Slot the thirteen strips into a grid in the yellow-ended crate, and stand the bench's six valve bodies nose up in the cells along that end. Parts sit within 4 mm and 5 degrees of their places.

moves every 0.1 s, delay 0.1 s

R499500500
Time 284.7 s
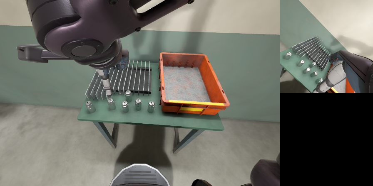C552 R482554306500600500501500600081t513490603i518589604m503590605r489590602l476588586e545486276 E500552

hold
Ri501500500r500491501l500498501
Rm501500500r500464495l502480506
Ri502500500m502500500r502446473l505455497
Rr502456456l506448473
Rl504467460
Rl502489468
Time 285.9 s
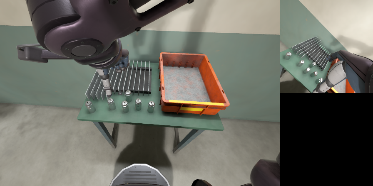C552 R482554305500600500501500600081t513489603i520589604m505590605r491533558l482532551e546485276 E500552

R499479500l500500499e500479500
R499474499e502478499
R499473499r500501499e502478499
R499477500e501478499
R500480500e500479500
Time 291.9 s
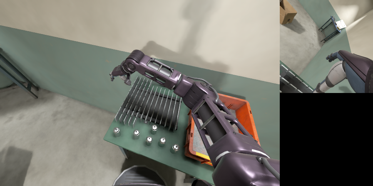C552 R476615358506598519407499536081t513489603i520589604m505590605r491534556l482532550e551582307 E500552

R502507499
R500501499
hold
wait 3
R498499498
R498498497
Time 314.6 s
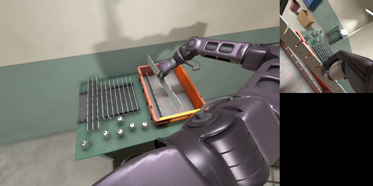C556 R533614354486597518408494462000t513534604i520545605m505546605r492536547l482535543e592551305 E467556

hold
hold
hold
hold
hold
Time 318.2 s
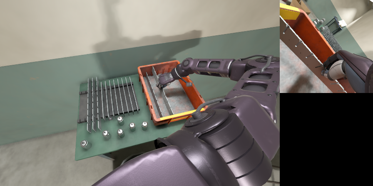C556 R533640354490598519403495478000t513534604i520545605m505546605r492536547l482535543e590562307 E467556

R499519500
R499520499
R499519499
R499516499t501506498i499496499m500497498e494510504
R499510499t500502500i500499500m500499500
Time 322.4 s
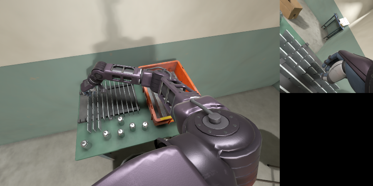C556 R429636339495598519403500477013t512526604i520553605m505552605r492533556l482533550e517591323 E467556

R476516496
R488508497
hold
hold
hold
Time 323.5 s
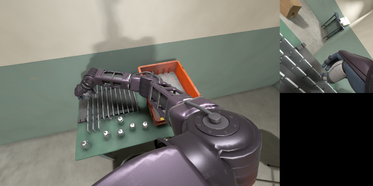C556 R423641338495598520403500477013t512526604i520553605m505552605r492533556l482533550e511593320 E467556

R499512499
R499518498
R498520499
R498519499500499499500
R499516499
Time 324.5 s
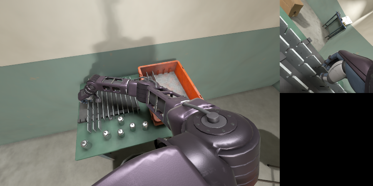C556 R423652338496598520403500477012t512527604i520552605m505552605r492533556l482533550e508596317 E467556

Ri499495500m500496500
Rt500504500i499495500m500496500
Rt500504500i500495500m500496500
Rt500504500i500495500m500496500
R499498499t500499500i500497500m500495500
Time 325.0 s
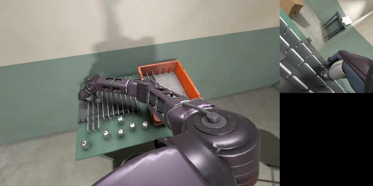C556 R423652338496598520403500477001t512532605i520546606m505546605r492533556l482533550e508596317 E467556

R499489499t501505498i499498499m500499499
R499477499t501510496i499496498m500498498r500500498l500500498
R500461499t501512496i499497498e508485514
R500449499i499496498m500497498r500500497l501500498e508479517
R502442499t501509497i499495498m499496498l501500498
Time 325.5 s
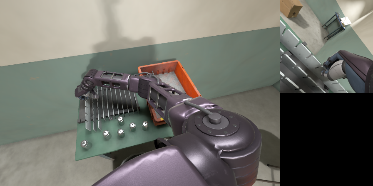C556 R422637338496598520403500477000t513534604i520545605m506546605r492533554l482533548e511590322 E467556

R506443500m499495498r500500498
R519451502r500500498l500500498
R533460504500499501500
R547476506500498501500r500500498l500500498
R554490507500497501500
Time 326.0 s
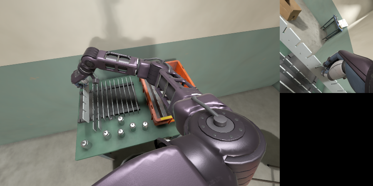C556 R435614340494598520403499476000t513534604i520545605m505546605r492533551l482533546e524582329 E467556

R557498508499497500500r500500498l500501498
R557500508499498500500
R557501508499498500500
R557501508500498500500r500501499l500501499
R557501508500497500500
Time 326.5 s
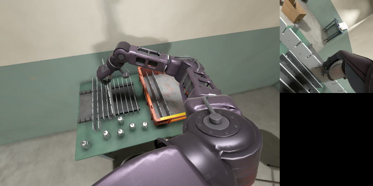C556 R465614345492598519404498472000t513534604i520545605m505546605r492533549l482535544e552580327 E467556

R557501507499497501500
R557500508
R556500508500498500500r499501499e545477482
R556500508500498500500
R556500508499498500500
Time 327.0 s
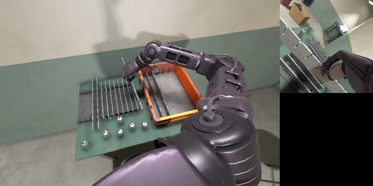C556 R494614349490598519405497468000t513534604i520545605m505546605r491535548l482535543e577570318 E467556

R556499508499498500500
R556499509500497500500
R556500509500497501500
R556500508
R555500508500498500500
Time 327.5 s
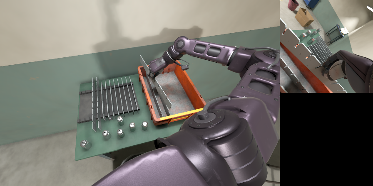C556 R524614354488598517407495464000t513534604i520545605m505546605r491535547l482535543e590556308 E467556

R553499508500497500500
R542499506
R530500504
R514500501
R504500500
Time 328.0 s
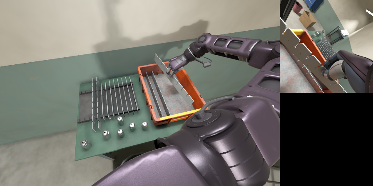C556 R544614357487598517408494462000t513534604i520545605m505546605r491535547l482535543e593549304 E467556

hold
hold
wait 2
R498499499
hold
hold
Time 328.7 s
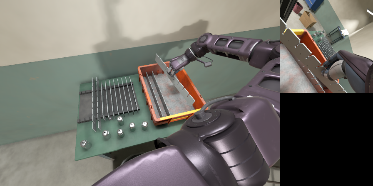C556 R544614357487598517408495462000t513534604i520545605m505546605r491535547l482535543e593549304 E467556

R498500500
hold
hold
R500506498499500501500
R500514498
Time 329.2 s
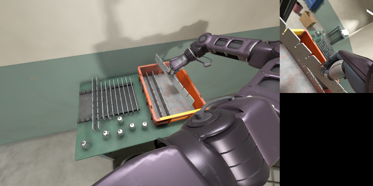C556 R544615357487598516408494462000t513534604i520545605m505546605r491535547l482535543e593550305 E467556

R499519499500500502500
R499520499500500502500
R499523498t501508498i498494498m500495497r500501499
R500525499500501500500
R499525499500503500500
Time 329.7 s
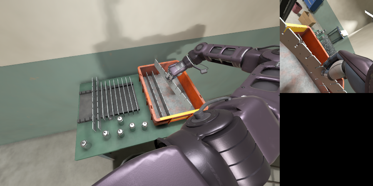C556 R544627357484597516408491462000t512533605i520544605m505545605r491535547l482535543e591556306 E467556

R499522499500504500500
R499516499500506500500
R499510499500508500500
R499505499500508499500
R499502499500506499500
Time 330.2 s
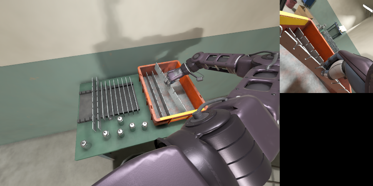C556 R544635357486598517404491473000t512533605i520544605m505545605r491536547l482535543e591558307 E467556

R499500499500505500500
R499500499500504500500
R499500499
R499500499500501500500
hold
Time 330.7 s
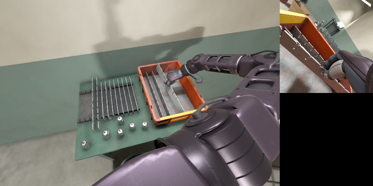C556 R544635357487598518403491478000t512533605i520544605m505545605r491536547l482535543e592557306 E467556

R499499500
hold
R499499500501501499500
R498499499501501497500t501510496i499496498m500496498r500501500
R498499499500502496500
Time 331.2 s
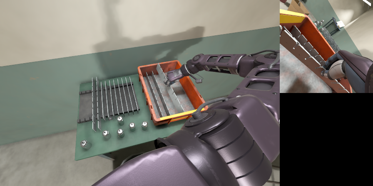C556 R544635357489598519402493479000t512533605i520544605m505545605r491536547l482535543e592556306 E467556

R498499500500502496500
R499499500500502496500
R499499499500502496500
R498499499500502496500
R498500499500501496500
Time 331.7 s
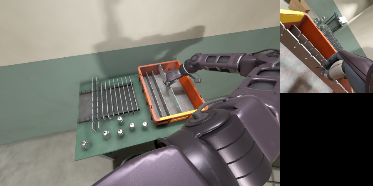C556 R544635357497598519401500483000t512534604i520545605m506545605r491536547l482535543e592555306 E467556

hold
hold
hold
R500500499500500501500
R500500499500499501500
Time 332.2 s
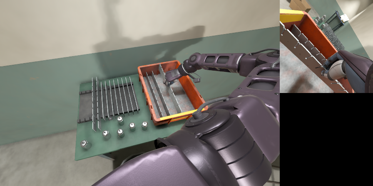C556 R543635357498598518401502483000t512534604i520545605m506545605r491536547l482535543e592556306 E467556

R500502499500498501500
R499504500500498502500
R499507499
R499508499
R499506499
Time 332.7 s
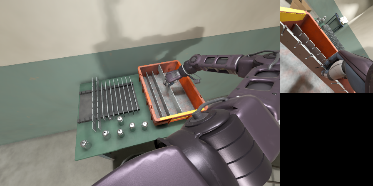C556 R544638357496598518402499481000t512534604i520545605m506545605r491536547l482535543e591558306 E467556

hold
hold
hold
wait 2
R500498500
hold
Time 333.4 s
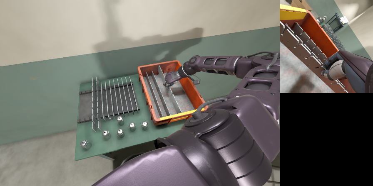C556 R544639357496598518402500481000t512534604i520545605m506545605r491536547l482535543e591558306 E467556

hold
hold
R499507499
R499514499
R499519499
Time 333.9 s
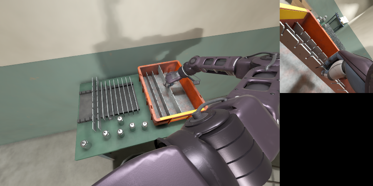C556 R544641357496598518402499481000t512534604i520545605m506545605r491536547l482535543e591560307 E467556

R499520500
R498520499
R499517499t501507498i499497499m499497499
R499510499t500502500i500499500m500499500
Rt500499500i500501500m500501500
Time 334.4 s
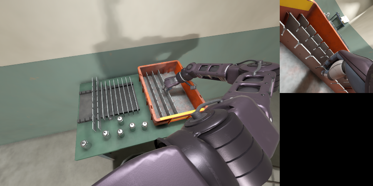C556 R544650357496598518402499481000t512533605i520545605m505546605r491536547l482535543e588567308 E467556

Rt500497500i500503500m501503500
Rt500495500i500505500m500505500
Rt500494500i500506500m500506500r500499504l500498502
Rr500499503l500499502
Rr500498505l500498505
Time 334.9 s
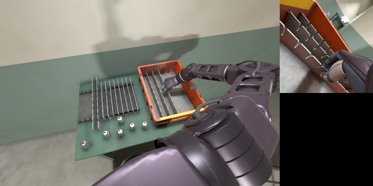C556 R544651357496598518402500481012t512527605i520551605m506552605r492535550l482534544e588567308 E467556

Rr500500503
Rr500501503l500500502
Rr500500502l501500501
Rl501500501
Rl501500502
Rr500500501
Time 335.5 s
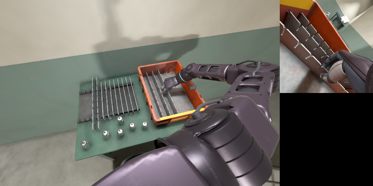C556 R544651357496598518402500481014t512526605i520552605m506553605r492535554l482533549e588567308 E467556

R499497499r500500501l500500501
R499488499
R499476499r500499501
R499461500
R496451499
R485451497
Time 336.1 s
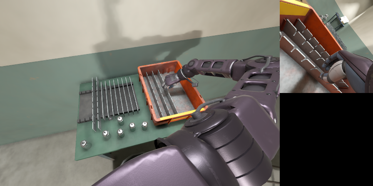C556 R544638357496598519402500481014t512526605i520552605m506553605r492534555l482533550e592556306 E467556

R471461495500500500500
R457478493
R447494492500499500500
R442501491
R443501492e481529516
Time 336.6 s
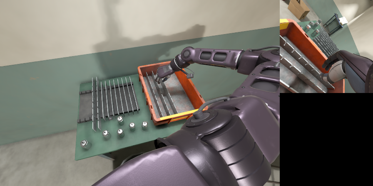C556 R524625354496598519402500480014t512526605i520552605m506553605r492534555l482533550e589560309 E467556

R443501491501500500500e477526518
R443501491
R443502491
R443501491500499501500
R443501491
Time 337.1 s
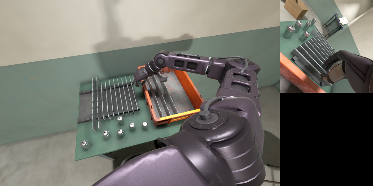C556 R495626350496598519402500480014t512526605i520552605m506553605r492534555l482533550e574575318 E467556

R443501490
R444501490501500500500
R444502490
R443503491501499500500
R444504491
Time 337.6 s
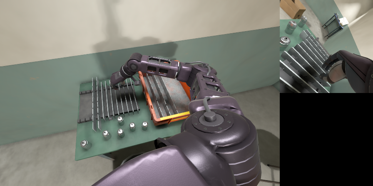C556 R466627345496598520402500479014t512526605i520552605m506553605r492534555l482533550e550586325 E467556

R445509491
R446515491
R449522491
R455525492
R465523493
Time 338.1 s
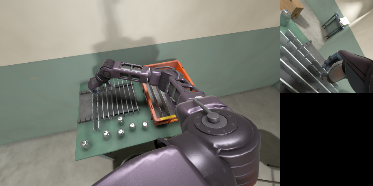C556 R438635341496598520402501478014t512526605i520552605m506553605r492534555l482533550e523592324 E467556

R477515495
R488508497501499501500
hold
hold
hold
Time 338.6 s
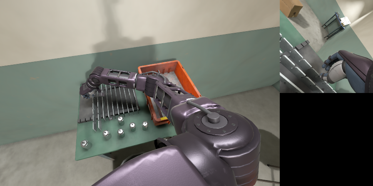C556 R429641340495598520403500477014t512526605i520552605m506553605r492534555l482533550e517594322 E467556

hold
hold
R500500498
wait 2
R500500499
R500505499
R500511499
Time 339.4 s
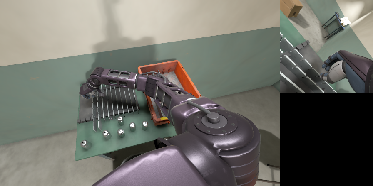C556 R429641340495598520403500477014t512526605i520552605m506553605r492534555l482533550e517594321 E467556

R499517498
R499520499
R499519499
R499515499
R499508499
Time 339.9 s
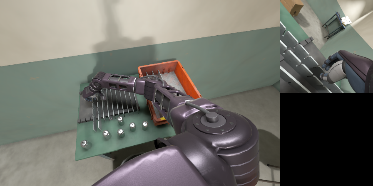C556 R429650340495598520403500477014t512526605i520552605m506553605r492534555l482533550e515597318 E467556

hold
hold
Rt500506500i500495500m499496500
hold
Rt500506500i500495500m500496500
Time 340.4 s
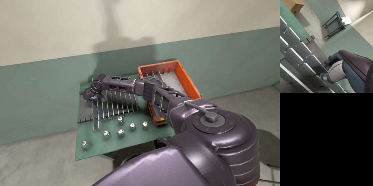C556 R429652340495598520403500477009t512528605i520550605m505551605r492534555l482533550e515598318 E467556

Rt500506500i500495500m500496500
Rt500505500i500495500m500496500
Rm500495500
Rt500500499i500500499m500495500
Rt501507498i499496499m500499500
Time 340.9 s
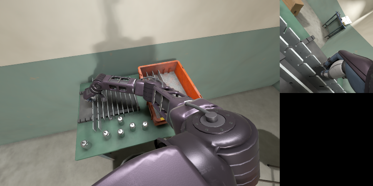C556 R429652340495598520403500477000t512533606i520545606m505545606r492534555l482533550e515598318 E467556

Rt501513496i499495498m500499498r500500498l500500498
Rt501514495i499494498m500498497l501500498
R500498498t501512496r500500497
R500490498m499496498l501500498
R499479499i498493497r500500498
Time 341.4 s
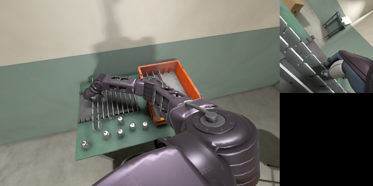C556 R429651340495598520403500477000t512535605i521545606m506546605r492534553l483533548e516597319 E467556

R499463499r500500498l500500498
R499451499e506480515
R501446499i498494498r500500498l500500498
R504446499
R515450500r500500498l500501498
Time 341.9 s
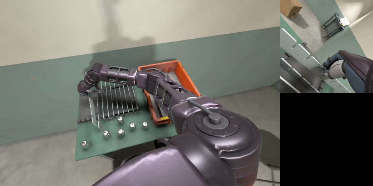C556 R429629340495598521403500477000t512534605i520545606m505547605r492533550l482533545e519588325 E467556

R528458502
R541473505499499500500
R550487507499498501500m500495498r500501499l500501499
R554496507500497501500
R555499507
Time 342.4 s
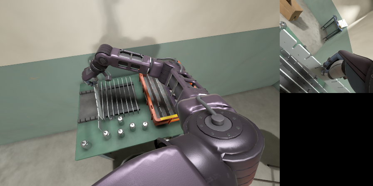C556 R448614343494598520403499476000t512535605i520545606m505547605r492534548l482534543e539583329 E467556

R554500507499498500500
R554501507499498500500r499501499
R554501508499498501500
R555500508499498501500
R555500507500498500500
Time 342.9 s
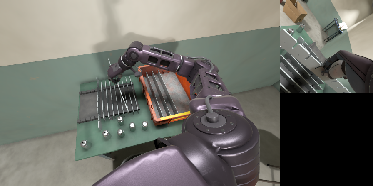C556 R477614347491598519404497472000t512534605i520545606m505546605r491535547l482535543e566577323 E467556

R553500507500498500500
R553500507500498501500
R554499508499498501500
R553499508499498500500
R554500508500498500500
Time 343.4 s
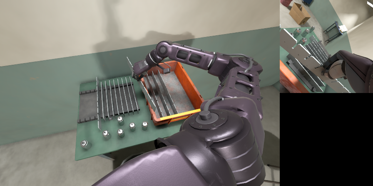C556 R505614351489598518405495469000t512534605i520545606m505546605r491535547l482535543e584565313 E467556

R554500507500498500500
R554500507500498500500
R554500508500497501500
R553500508
R552499508499498500500t503510497m500494497r500501499
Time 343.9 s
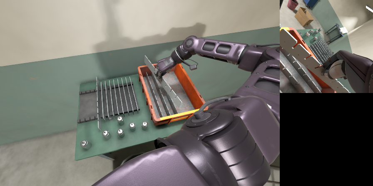C556 R534614356487597518407494465000t512534605i520545606m505547605r491535547l482535543e593550305 E467556

R549499507499498500500
R540500505500498500500
R529500503
R514500501500499500500
hold
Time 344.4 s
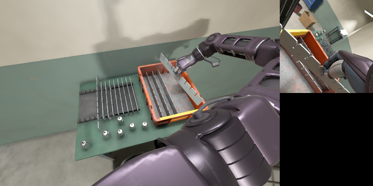C556 R555614359486597517408493463000t513534605i520545606m506546605r491536547l482535543e594547303 E467556

hold
hold
hold
hold
R498500500
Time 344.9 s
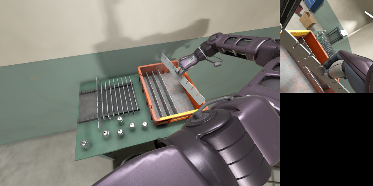C556 R555614359485597517408493462000t513534605i520545606m506546605r491536547l482535543e594547303 E467556

hold
hold
hold
R499506500500501498500
R498514500500501497500
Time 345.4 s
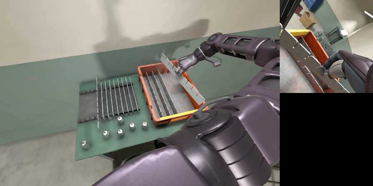C556 R555615359486598517407494463000t513534605i520545606m506546605r491536547l482535543e593548304 E467556

R498519500500501497500
R498520501500501497500
R498523500500502498500
R499525499500504499500t501511496m499495498
R500524499500505499500
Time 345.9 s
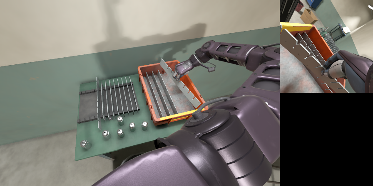C556 R554627359491598517406497466000t512534605i520545606m506546605r491536547l482535543e592554306 E467556

R499520500500506499500
R498515499500507500500
R499510499501508500500
R499505499501507500500
R499502499500506500500
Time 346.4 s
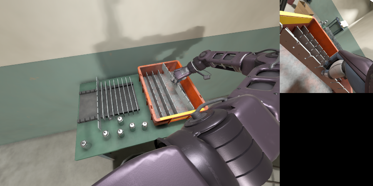C556 R554635359493598518403497478000t512534605i520545606m505546605r491536547l482535543e592556306 E467556

R500501499500505500500
R500500499500504500500
R499500499
R498500500500501500500
hold
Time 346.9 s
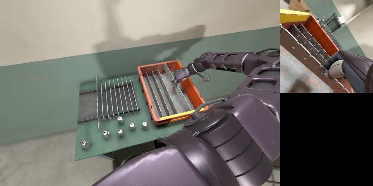C556 R555636359494598518401497484000t512534605i520545606m505546605r491536547l482535543e592555305 E467556

hold
R499500499501500500500
R500503499502501501500
R500507499
R499509499
